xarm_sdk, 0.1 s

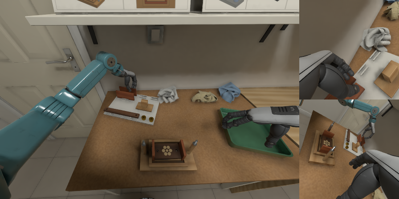R 413 -266 192, 0 0 -100, 42 91 0, 96, tips 15 -12 123, 21 106 124, 4 106 125. L 667 214 128, -10 -10 -99, -95 31 6, 24, tips 15 -28 124, 21 -66 126, 4 -66 125. Base. Head 11 43. Camera 196 15 499, 72 13 -68, 18 -98 0
right.set_servo_cartesian([412.9, -265.5, 192.0, 180.0, -0.1, 155.0])
right.set_gripper_position(850)
right.move_thumb(15.0, -12.0, 123.1)
right.move_index(21.2, 105.6, 124.3)
right.move_middle(4.1, 106.3, 125.3)
left.set_servo_cartesian([666.8, 214.2, 128.1, 176.4, -7.1, -107.8])
left.set_gripper_position(210)
left.move_thumb(15.1, -27.6, 124.4)
left.move_index(20.9, -66.2, 125.7)
left.move_middle(4.0, -66.3, 125.2)
base.move(0.0, 0.0, 0.0)
head.move(10.5, 43.1)

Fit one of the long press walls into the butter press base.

right.set_servo_cartesian([412.8, -265.5, 192.1, 180.0, -0.1, 155.0])
left.set_servo_cartesian([685.3, 245.7, 127.0, 178.1, -3.6, -101.0])
left.set_gripper_position(209)
left.move_thumb(15.3, -27.5, 124.3)
left.move_index(20.8, -65.8, 125.7)
left.move_middle(4.1, -65.8, 125.2)
